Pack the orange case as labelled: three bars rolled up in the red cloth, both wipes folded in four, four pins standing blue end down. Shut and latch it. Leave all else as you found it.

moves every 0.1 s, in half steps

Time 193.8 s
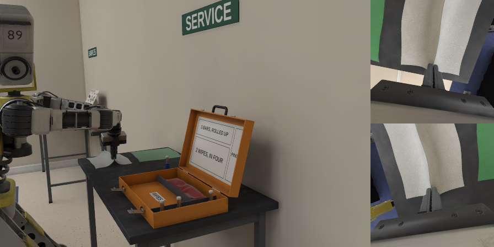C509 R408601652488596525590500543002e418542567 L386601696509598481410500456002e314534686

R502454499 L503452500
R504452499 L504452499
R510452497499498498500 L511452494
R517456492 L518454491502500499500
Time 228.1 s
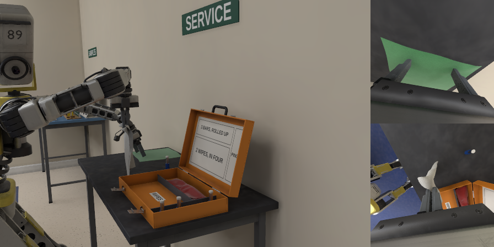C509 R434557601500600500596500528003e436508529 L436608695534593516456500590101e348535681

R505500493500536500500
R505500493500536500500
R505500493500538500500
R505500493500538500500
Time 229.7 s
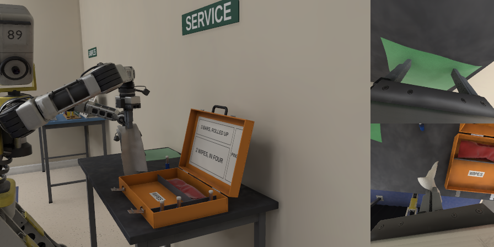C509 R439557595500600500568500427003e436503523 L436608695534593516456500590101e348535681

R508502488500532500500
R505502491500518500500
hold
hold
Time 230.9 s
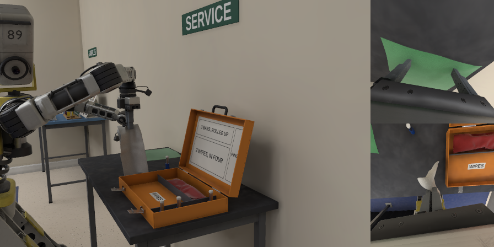C509 R440557594500600500557500418003e436503522 L436608695534593516456500590101e348535681

hold
R502502496
R506504488500502500500
R511508479500504500500
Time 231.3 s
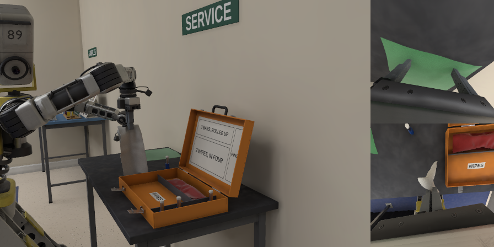C509 R441557593500600500556500417003e436503521 L436608695534593516456500590101e348535681

R515512468500506500500
R521516455500508500500
R526518446500510500500
R531522440500512500500e502508445
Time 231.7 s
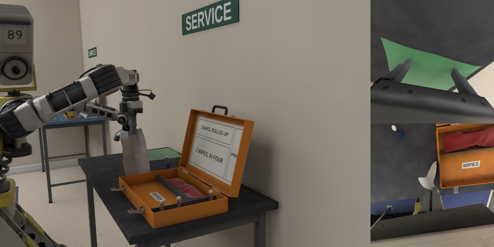C509 R445560584500600500551500414003e437505512 L436608695534593516456500590101e348535681

R532526437500512500500e500510442
R530528435500510500500e500516442
R530532435500508500500e499520444
R530536438
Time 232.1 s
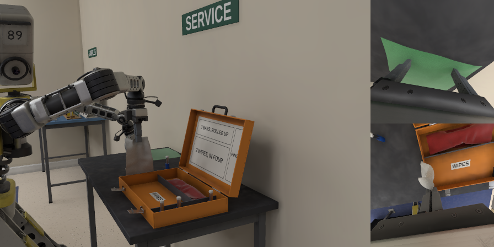C509 R452567570500600500544500410003e437508499 L436608695534593516456500590101e348535681

R528536442
R528538442
R527538443
R528540442
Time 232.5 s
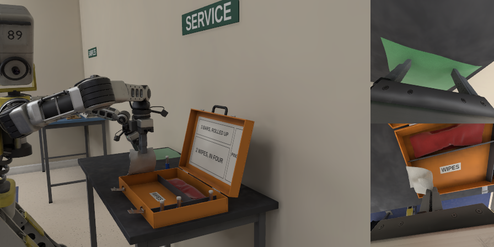C509 R458575557500600500544500410003e436514488 L436608695534593516456500590101e348535681

R528540442
R528536442
R528532442
R528524442e486510466
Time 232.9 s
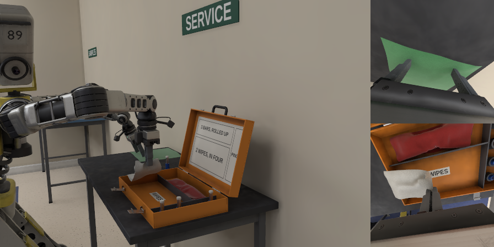C509 R464583544500600500544500410003e434519479 L436608695534593516456500590101e348535681

R527518443
R526510446499502498500
R526506446
R526502446
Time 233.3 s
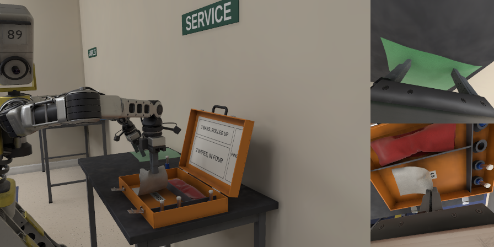C509 R470586532501600500543500410003e431521473 L436608695534593516456500590101e348535681

R527502443
R527502443
R528502445
R525504447
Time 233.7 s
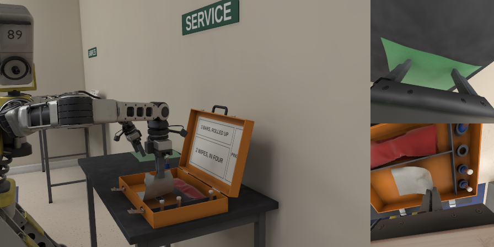C509 R476586520501600500543500410003e427523467 L436608695534593516456500590101e348535681

R523504451
R521502458
R517500466
R510500477
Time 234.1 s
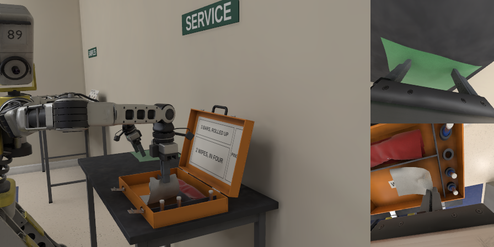C509 R480587511501600500543500410003e425525465 L436608695534593516456500590101e348535681

R507500487
R503500495
hold
R500500500
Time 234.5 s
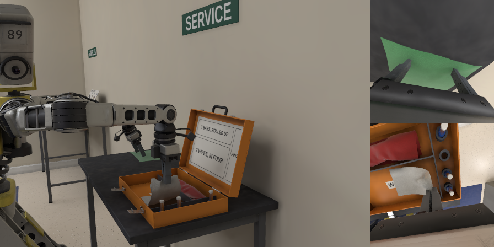C509 R481587509501600500543499410003e425525464 L436608695534593516456500590101e348535681

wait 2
R500502503
R498506507
R494510515500502500500
R492514522500504500500
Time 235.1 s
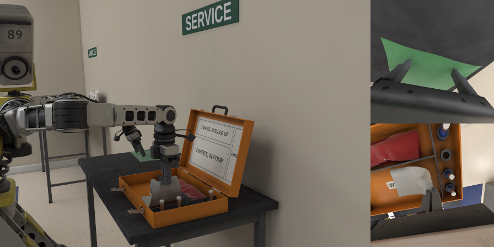C509 R481588511501600500543499410003e425525465 L436608695534593516456500590101e348535681

R488518530500506500500e510496513
R484522535501506502500e512496516
R484520541501506502500e514500517
R484520544500508500500e515502519
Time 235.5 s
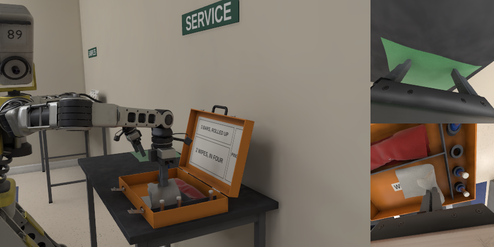C509 R478592518500600500539500408003e428525468 L436608695534593516456500590101e348535681

R485520545502508499500e513496520
R484520544502508499500e513498520
R484520541500508500500
R485520540500506500500
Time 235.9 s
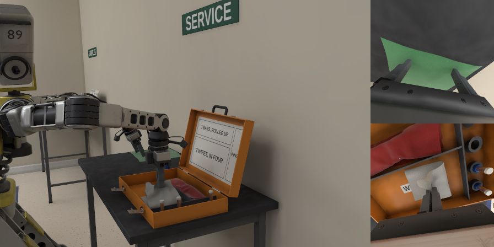C509 R474596528500600500533500406003e431525472 L436608695534593516456500590101e348535681

R487522536500506500500
R490520529500506500500
R493522521497504500500
R496522514496502498500
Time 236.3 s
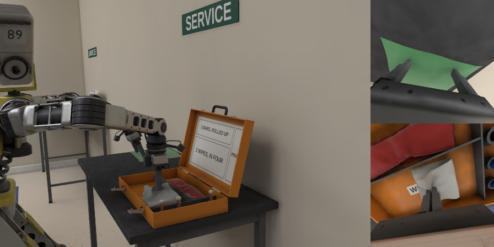C509 R472601534500600499530499405003e434526477 L436608695534593516456500590101e348535681

R498522507493502498500
R500522500493502498500
R502520496493502498500
R502516496493500498500
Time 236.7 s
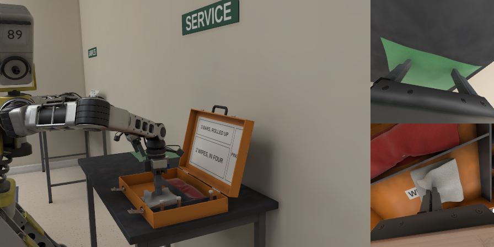C509 R472606535502600494529494404003e435527480 L436608695534593516456500590101e348535681

R500510497
R500508497497500500500
hold
hold
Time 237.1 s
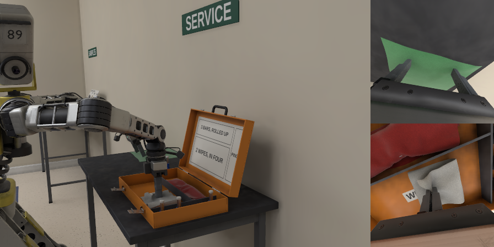C509 R472607534503600492529491405003e436527481 L436608695534593516456500590101e348535681

hold
hold
hold
R498500504503500500511
R496500511507500502524
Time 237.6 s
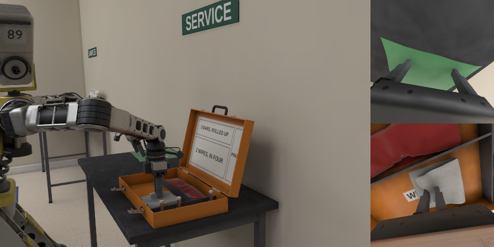C509 R472607535502600493529493405027e436527481 L436608695534593516456500590101e348535681

R496500514507500502500
R496500514507500502513
R496500514508500501500
R496502514508500501500
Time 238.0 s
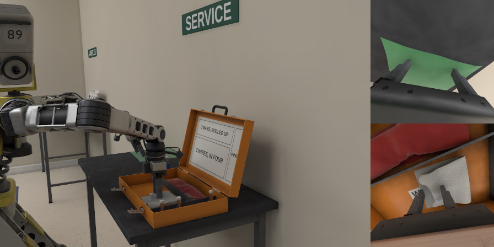C509 R471607538501600499529499404040e436528480 L436608695534593516456500590101e348535681

R497502510504500502500
hold
hold
hold
R499496498
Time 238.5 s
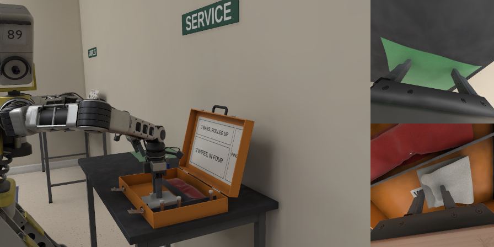C509 R471608539500600500529500404040e436528480 L436608695534593516456500590101e348535681

R500492500
R500484500
R500476500
R500466503
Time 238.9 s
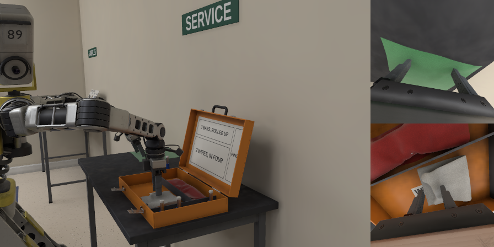C509 R470604539500600500529500404040e435527480 L436608695534593516456500590101e348535681

R499462506500496500500
R494464515500490500500
R489466521500486500500e502482509
R483472534500480500500e506478521
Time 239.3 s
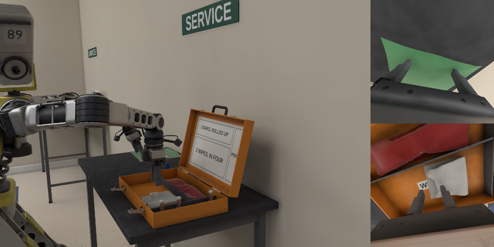C509 R469597542501600500535500406040e435524480 L436608695534593516456500590101e348535681

R482478542500476500500e510482528
R478482550500472500500e511490530
R475482553500468500500
R474482554498466501500
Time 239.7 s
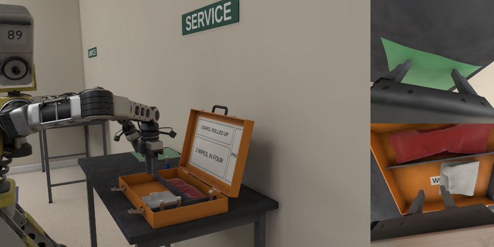C509 R464592552501600500554500416040e437521487 L436608695534593516456500590101e348535681

R477482554500468500500
R477484554500468500500
R474486554501468502500
R475490555503468500500
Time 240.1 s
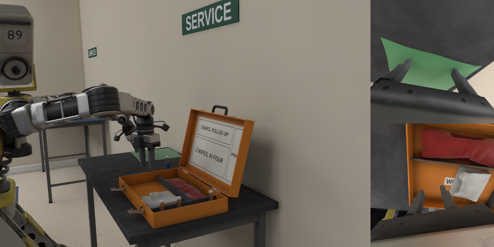C509 R459588563500600500573500431040e440520495 L436608695534593516456500590101e348535681

R475494555503468500500
R473498557504468499500
R472502558504468499500
R470504559504468499500e504498540
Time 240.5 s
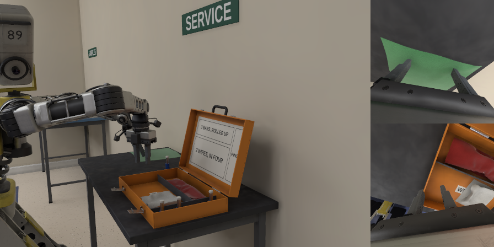C509 R453588576500600503587501451040e441520504 L436608695534593516456500590101e348535681

R471504556504468499500e502496542
R471504556507468499500
R472506558507468499500
R472506558504468499500
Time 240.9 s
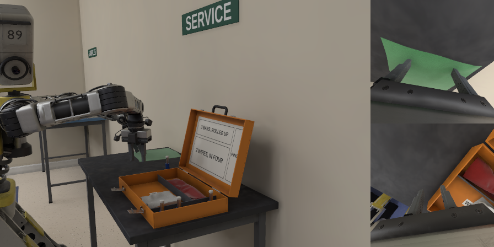C509 R447589588500600507596502474040e442520514 L436608695534593516456500590101e348535681

R470506559504468499500
R472506558506468501500
R471504556507468499500
R472504555507468499500
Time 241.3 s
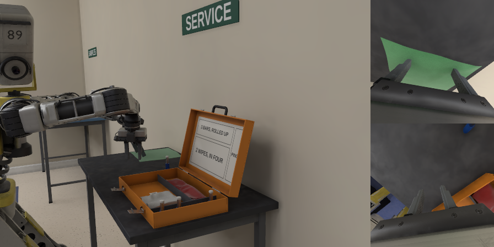C509 R440590601498599510600502498040e441523524 L436608695534593516456500590101e348535681

R472504555504468499500
R473506557504468499500 L500500500498500504500
R471506556506468498500 L498502501498500507500
R472504555507470499500 L500504500495500509500
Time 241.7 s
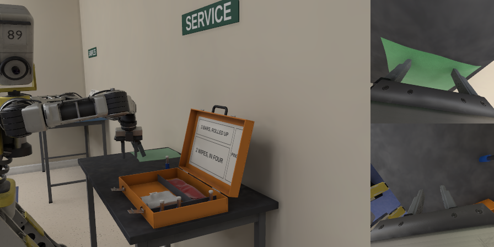C509 R434591613496599513597501522040e439525535 L436608695532594516456500590101e349535681

R474504554506472501500 L500506500493500513500
R478504546504476499500 L498506501494500515500
R482504535504480499500 L500504500494500515500
R487502523503486500500 L500502500494500512500
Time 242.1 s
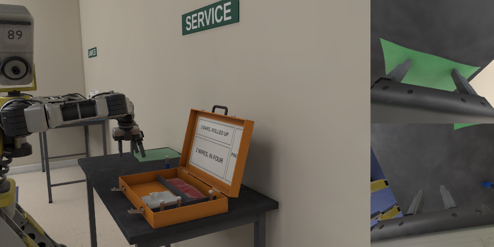C509 R429592623493599515592500540040e436528543 L435609695522597511456500590101e355536678

R493500513500492500500
R498500507 L499502498498500501500
L499500498498500501500
L500500500
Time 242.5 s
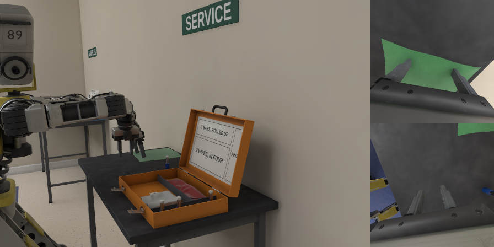C509 R428592625493599515590500543040e435528545 L435610695519598509456500590101e357537677

hold
hold
L500504500
L501506502
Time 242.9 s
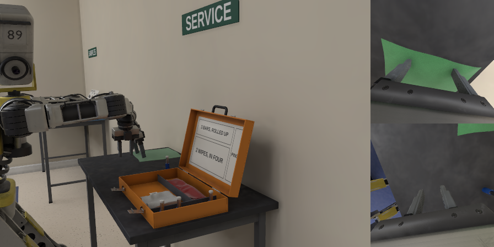C509 R428592625493599515590500543040e435528545 L435610695519598509456500590101e357537677

L501508502
L501508502
L500510500500500500497
hold
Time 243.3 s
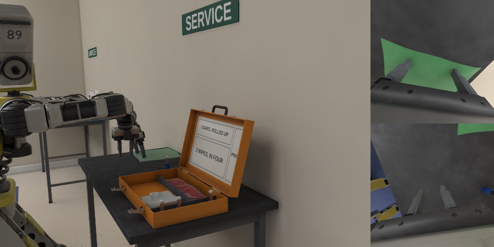C509 R428592625493599515590500543040e435528545 L436610695519598509456500590098e357537677

L500510500
hold
L496510498
L493510495
L486512488
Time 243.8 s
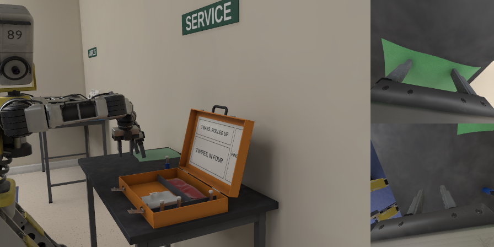C509 R428592625493599515590500543040e435528545 L435610695519598509456500590098e357537677

L478512485498500501503
L470514478498498501500
L465514475498498501497
L459516471498498501500
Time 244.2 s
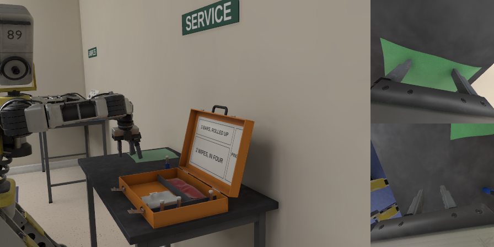C509 R428592625493599515590500543040e435528545 L430610691520598510456500590099e351535680

L459518471
L458520469498498504500
L455520469498498504500
L454522468
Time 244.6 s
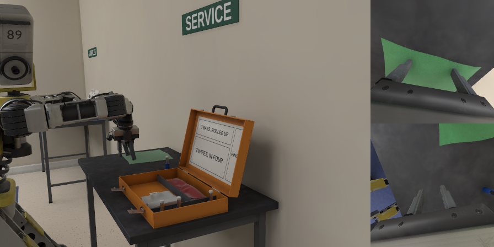C509 R428592625493599515590500543040e435528545 L423610685520597510455500589098e344534683

L455522469498498504500
L454522468498498504503
L452522469498498504500
L452524469498498504500
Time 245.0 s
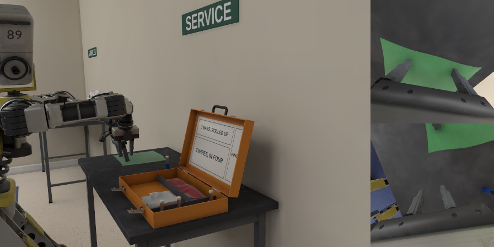C509 R428592625493599515590500543040e435528545 L415610678520597511454500589101e337533685

L452524469498498504497
L451524467
L452524469497498505500
L452524469497496505500
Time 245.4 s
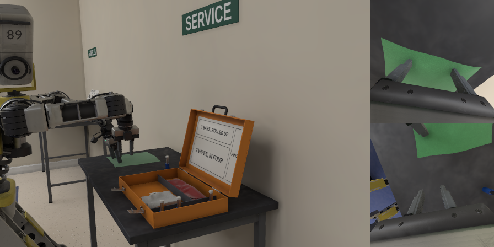C509 R428592624493599515590500543040e435528545 L407610672520597511453500588098e331533686

L451524467
L451524467498498504500
L452524469498498504500
L454524470497498505503
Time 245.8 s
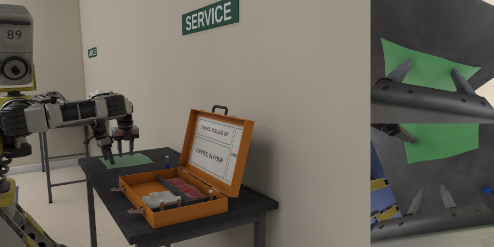C509 R428592625493599515590500543040e435528545 L399610666521597512451500587098e325534687

L454524470498498507500
L459524474498498504497
L467522480498498504500
L476522486
